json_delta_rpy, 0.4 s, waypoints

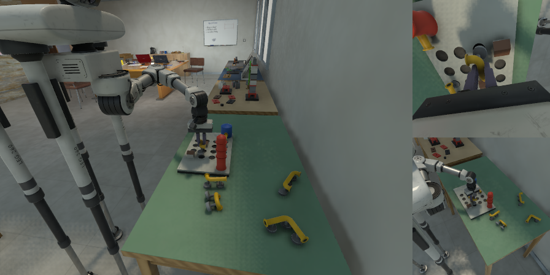R 544 117 78, 1 0 -100, -100 1 -1, 15. Base. Camera 664 -664 538, -11 87 -47, 99 10 -3

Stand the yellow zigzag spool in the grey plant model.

{"arm": {"position": {"x": 1.4, "y": 0.1, "z": -16.4}, "grip": 0.00}}
